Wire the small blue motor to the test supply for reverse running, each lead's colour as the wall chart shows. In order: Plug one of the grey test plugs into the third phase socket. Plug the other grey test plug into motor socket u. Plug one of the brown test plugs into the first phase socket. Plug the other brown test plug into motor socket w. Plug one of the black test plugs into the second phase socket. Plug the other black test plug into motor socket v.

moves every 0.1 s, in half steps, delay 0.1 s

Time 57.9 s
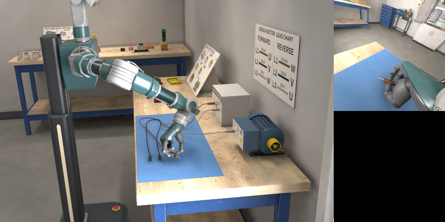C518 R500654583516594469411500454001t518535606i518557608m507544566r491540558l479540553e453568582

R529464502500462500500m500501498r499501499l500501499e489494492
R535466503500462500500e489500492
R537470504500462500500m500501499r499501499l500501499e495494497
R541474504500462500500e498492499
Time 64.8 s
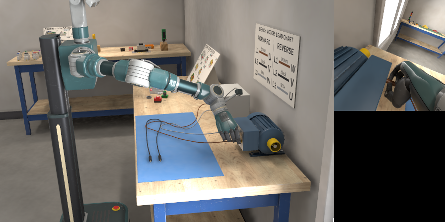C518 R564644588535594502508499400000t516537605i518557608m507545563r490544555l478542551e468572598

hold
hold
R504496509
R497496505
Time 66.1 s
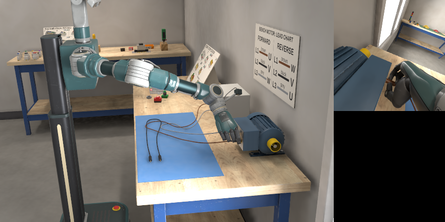C518 R564644588535594503509500400000t516537605i519558608m507545563r490544555l478542551e467571596

Rt502514492i502485491
R495496504t501505498i501494498
Rt500499500i499500500
Rt500499500i499501499
Rt500498500i500501499
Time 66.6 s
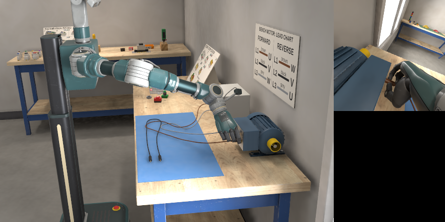C518 R563644588535594503509500400001t517536606i519559610m507545563r490544555l478542551e466571596

Rt500497500i500501499
Rt500495501i500503499
R497500501t500498500i499503499
R497498501
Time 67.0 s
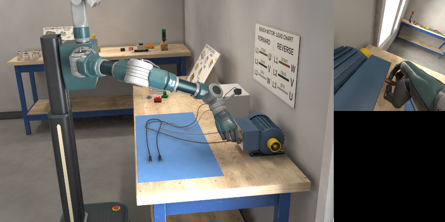C518 R563644589535594503509500400007t517531606i519563608m507545563r490544555l478542551e466571596

R495486502t500500499m500499504r500498504l501499503
R490472502t501499500m500498507r500499503
R480462503500508500500m500498508r500498507l501498506
R469460504500516500500m500500506r500499503l500499504
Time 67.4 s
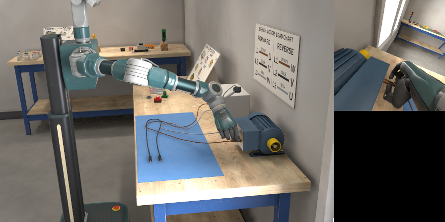C518 R562641589535594503509500400007t517532606i518564608m507543568r490542558l478540554e466570595

R458464507500528500500m499501505r500497504l500500503
R449470507500536500500r500498503l500500502
R441476509500540500500r500499503
R435480511500540500500m500500501r500500502
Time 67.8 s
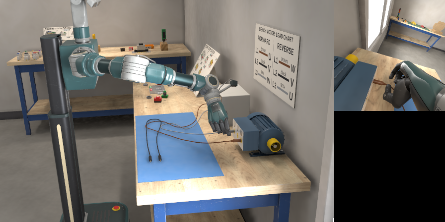C518 R554634589535594496488500401007t518531606i518564608m506544574r490539564l478540558e463566593

R429484514500540500500i500499500r500500502l501500501
R424488514500542500500r500501502l501500501
R422490515499542502500
R419494516499542502500e490498490
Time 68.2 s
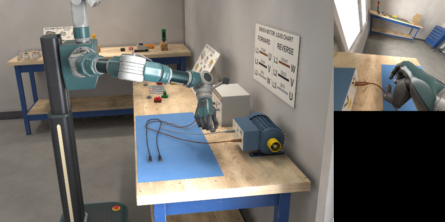C518 R540631591533594486461500408007t518531606i518563608m506543574r490540566l479539559e461564590

R418498518502540501500e490494490
R416500517502540501500e483500484
R416504517502542501500
R415506516499542502500
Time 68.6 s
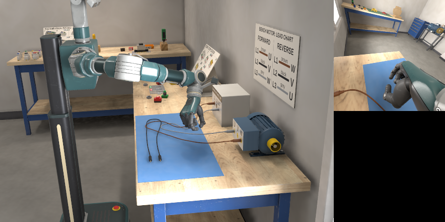C518 R523631594527594479437500422007t518531606i518563608m506543574r490540566l479539559e458564587

R415510518499542502500e486498488
R415512518501540503500e484496487
R418514518502542501500e482498486
R417518515502542501500
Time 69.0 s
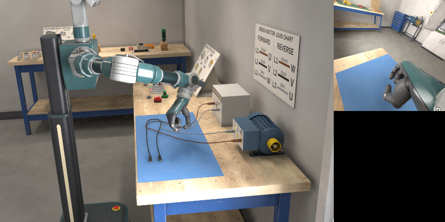C518 R507633597519594472418500443007t518531606i518563608m506543574r490540566l479539559e454564584

R421522512500542500500
R425526512500540500500
R434532510502540501500
R440536507501540503500
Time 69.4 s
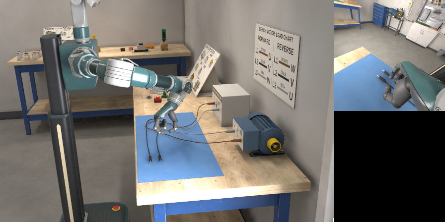C518 R491638599511594468405500468007t518531606i518563608m506543574r490540566l479539559e450566580

R456538502501534503500
R471534498500526500500
R486526497
R493516496
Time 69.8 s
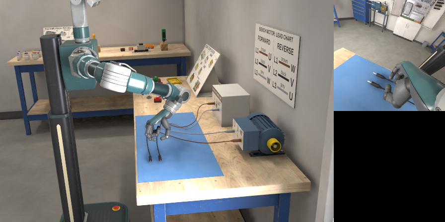C518 R483646598503594467401500490007t518531606i518563608m506543574r490540566l479539559e446570578

R496508498500500500500
R497502501
hold
hold
R501504494
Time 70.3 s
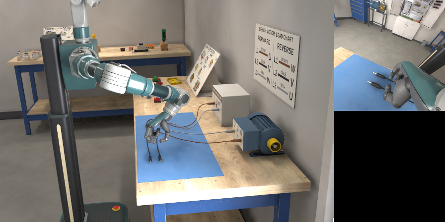C518 R483647598503594467400500490007t518531606i518563608m506543574r490540566l479539559e446571578

R505512482
R510524473500502500500
R511530470
R510536473
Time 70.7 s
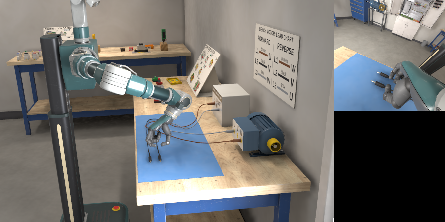C518 R484650594502594467400499491007t518531606i518563608m506543574r490540566l479539559e446571578

R505538478500500500500
R503536486
R501530494
R500522500
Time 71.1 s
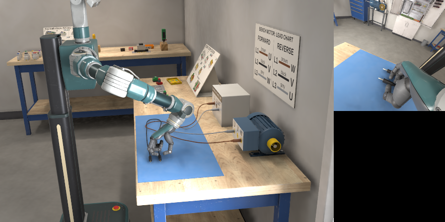C518 R486658590502594467400499491007t518531606i518563608m506543574r490540566l479539559e448574579

R497514501
R499508502
R499506502
hold
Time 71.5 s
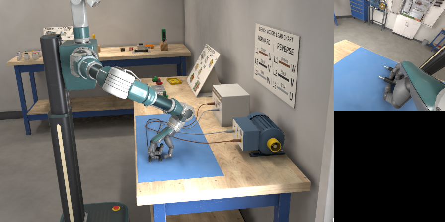C518 R486661589502594467400499491007t518531606i518563608m506543574r490540566l479539559e449575580

R496502503t500499501
hold
hold
Rt499503501i500497500
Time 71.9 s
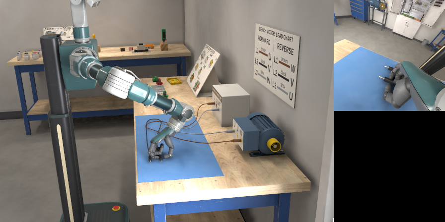C518 R486661590502594467400499491007t518531606i518563608m506543574r490540566l479539559e449576580

Rt499504501i500495500
R498502504
Rt499504500i500495500
Ri500499500
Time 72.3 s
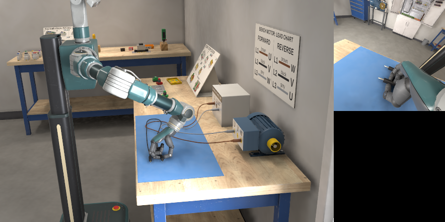C518 R487661590503594467400500491003t519533607i518559608m506543574r490540566l479539559e449575580

Rt499503498i501495497m500500499r500500499
Rt500508495i502490494m500500497r500500497l500500497
Rt501513492i503486491
Rt501513493i503488493m500500497r500500497
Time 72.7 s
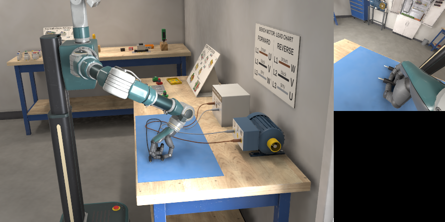C518 R487661590503594467400500491001t518534605i519557607m506543572r490540565l479540558e449576580

R495492504t501514493i503487493m500500497r500500497l501501498
R496476507m500500497r500500497l501501498
R500460516500492500500t500512495i502489495m500500497r500500497l501501498e497478496
R506450528500480500500t500507497i501493497m500500497r500500497l500500498
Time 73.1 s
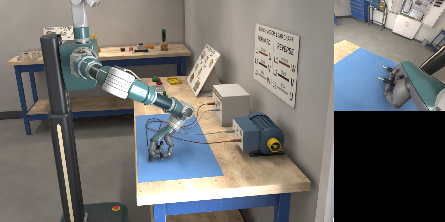C518 R486659590502594467400499491000t518535606i519556607m506543569r490540561l479540555e449575580

R509446548500470500500t500505498i501495498m500500497l500500498
R514448567500464500500t501506497m500500497r500501497l500500498
R520452585500460500500i501494497m500500497l500501498
R525458597500458500500m500501498
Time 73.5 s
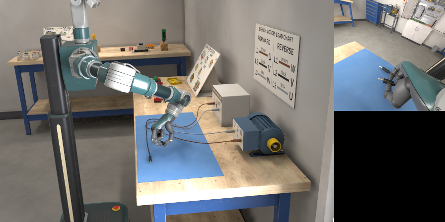C518 R489649601510594468405500470001t518534606i519557608m506543565r490541558l479541552e450570581

R527464603500458500500r499501499
R529472608500458500500m500501499r499501499l500501499e564466563
R531476612500458500500m500501499e567462574
R532478614500458500500r500501499e565468582
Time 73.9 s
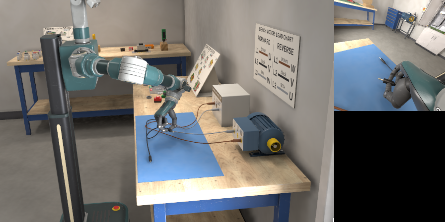C518 R495642622519594473418500443001t518534606i518557608m506545563r490542557l478542551e461567591

R532484614500460500500e560470588
R535488614500460500500r500501499e556474595
R537490613500458500500e548484593
R537494613502458501500e541498590
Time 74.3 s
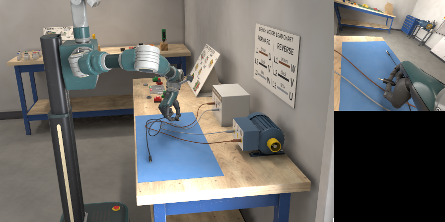C518 R503639645526594478437499422001t518534606i518557608m506545563r490543556l478542551e474560609

R538496611503458499500e534498590
R541498610501458498500e529502590
R542502608501458498500
R544504605500458500500i501493496
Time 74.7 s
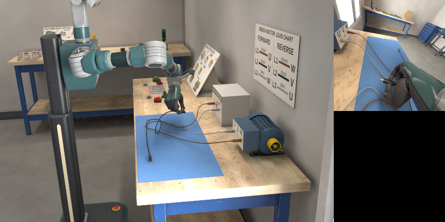C518 R511638667531594487463499407001t518534606i518557608m506545563r490543556l478542551e482559627

R545510599500458500500t501508496i502492495
R549512592501458498500t501510495i502491494
R549514578501460498500t501511494i502490494
R545514560501466498500t502513493i502488493e503518538
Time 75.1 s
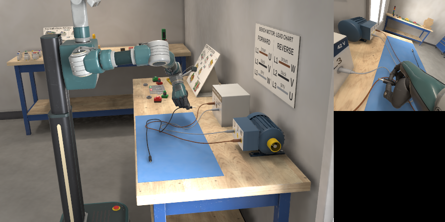C518 R521641687533594496491499400001t518534606i519556607m506545563r490543556l478542551e485561644

R536514539500474500500t502514493i503487493e502520526
R528514524500482500500
R523510512501490498500i502488494
R514508508t501509496i501492496
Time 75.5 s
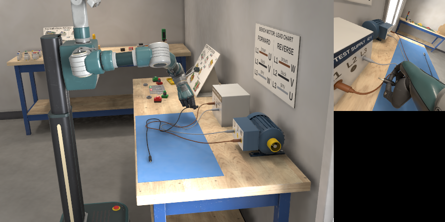C518 R529644695533594502508499400001t518535606i519556608m506545563r490543556l478542551e485564650

R505504503t501507497i501494497
hold
hold
hold
hold
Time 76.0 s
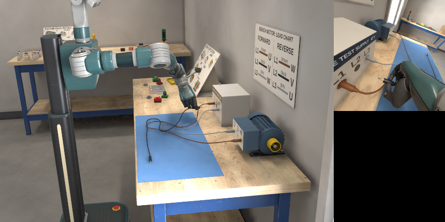C518 R530644695533594503509500400001t518534606i518557608m506545563r490543556l478542551e485565651

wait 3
R497500501
hold
hold
R514500503
R534500504500502500500
R552500505500504500500
R561500505500504500500
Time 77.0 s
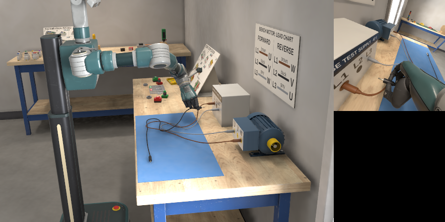C518 R533645695533594503508500400001t518534606i518557608m506545563r490543556l478542551e485566652

R556498505
R543498505500502500500i501493496
R525498504t502509495i502491495
R514498503t501507497i501493497
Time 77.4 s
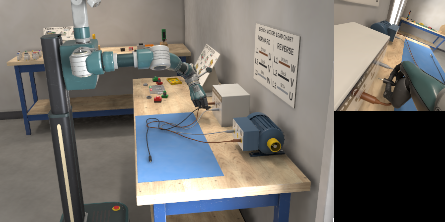C518 R545645696533594502506500400001t518534606i518557608m506545563r490543556l478542551e485569657

hold
hold
hold
hold
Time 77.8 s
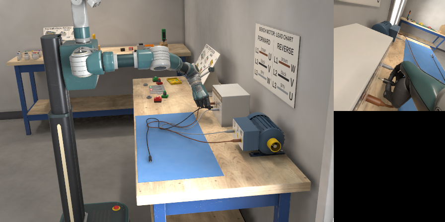C518 R547645696533594502506500400001t518534606i518557608m506545563r490543556l478542551e485570659

R501498503
R503498504
R504498505
R504498505
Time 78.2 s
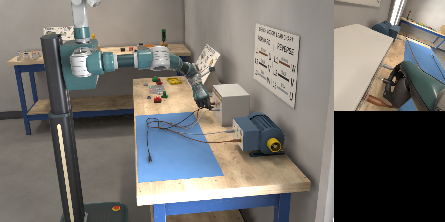C518 R548645697533594502506500400001t518534606i518557608m506545563r490543556l478542551e485570659

R505498503
R504500500
hold
hold
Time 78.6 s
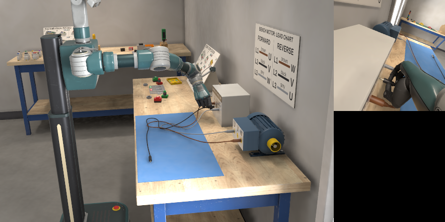C518 R549645697533594502506500400001t518534606i518557608m506545563r490543556l478542551e485570660

hold
R498498504t502509496i502491495
R500496504
R504498505t502510495i502490494
R510498503
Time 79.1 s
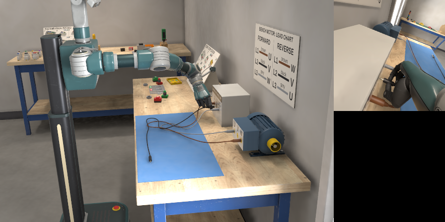C518 R549644697533594502506500400001t519535606i519557608m506545563r490543556l478542551e485570661

R513500505t501511495
R515498506t501513494i502488493
R515498506t502515493i503486492
R518498505t502516492i502484490
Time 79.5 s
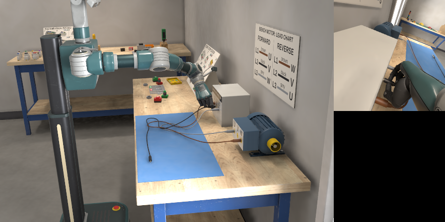C518 R551644697533594502506500400001t518535606i522557609m506545563r490543556l478542551e484572663

R517498507t504517490i500481486e499520515
R513500505t505519489i503480486e498520508
Re500518504
hold
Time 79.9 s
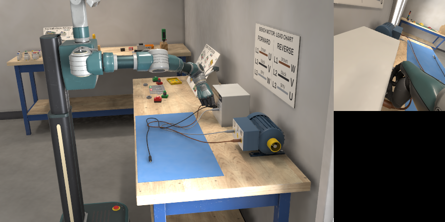C518 R553644698533594502506500400000t516536605i518557608m506545563r490543556l478542551e484574664

Ri504481487
hold
hold
R499500502
R493500501
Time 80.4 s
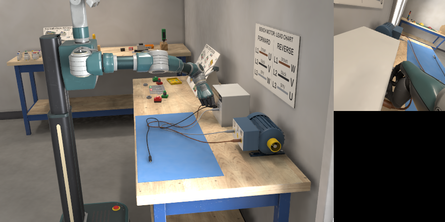C518 R553644698533594502506500400000t516536605i519557608m506545563r490543556l478542551e484575664

R491500500
R491500500
hold
hold
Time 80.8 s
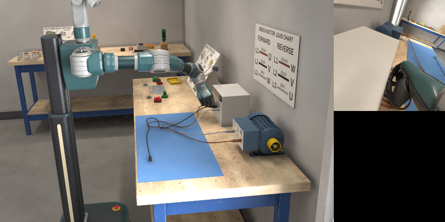C518 R553644698533594502506500400000t518536606i519557608m506545563r490543556l478542551e485574662

hold
Rt503510495i502489494
R495500502t499500500i500499500
Rt500499500i500501500
R499500502t499498500
Rt500498500i499502499
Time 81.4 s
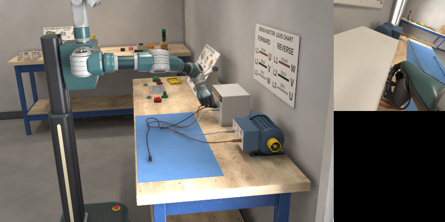C518 R552644698533594502506500400002t518534606i520558609m506545563r490543556l478542551e485574662

Rt500497501i499502499
Rt500496500i499504499
R497498501t500496500i499503500
R496494503i500501500
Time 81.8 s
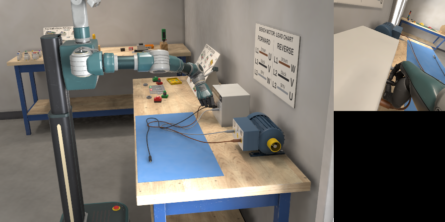C518 R552645697533594502506500400006t518532606i519561608m506545563r490543556l478542551e485574662

R494482503
R487468500498502499500t499497500
R474460489498508499500m500500501r500500501
R463460476500518500500t500502500i499502500m500499505r500499502l500499501
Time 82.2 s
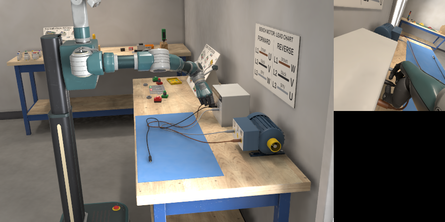C518 R551641697533594501506500400009t518529606i519562608m506545563r490543556l478542551e485572661

R452464463500528500500m500499506r500498506l501498505
R441472453500536500500m500500506r500499504l501497505
R435478443498540499500m500500506r500499503l501498506
R429484433498540499500m500500505r500498503l500500503e499480443
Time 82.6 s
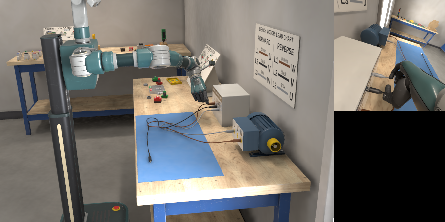C518 R543635690533594496489500401008t518531606i518563608m506544568r490541560l479540555e485567653

R427488425500540500500m500499504r500498504l500500503e495462441
R425490419500540500500m500500502e491444445
R427494416499540502500r500500502e486446445
R425496415499538502500m500500501r500501501l500500501e485466435
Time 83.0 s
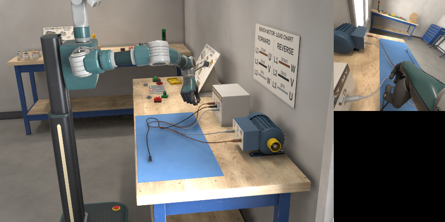C518 R527632673531594486459500409008t518531606i518564608m506544574r490539564l479539559e483556638

R426500413499538502500r500501501e480482422
R429502412500536500500r500501501
R432502412500536500500
R432504412499536502500
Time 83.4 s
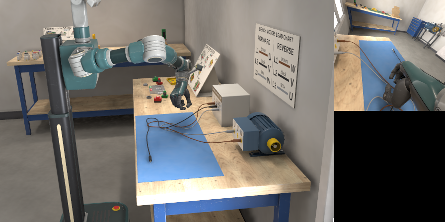C518 R514632657527594479440500420007t518531606i518564608m506543574r490540565l478539559e480554626

R432506410499536502500
R432508410499536502500
R434510411498536499500
R434512411498534499500
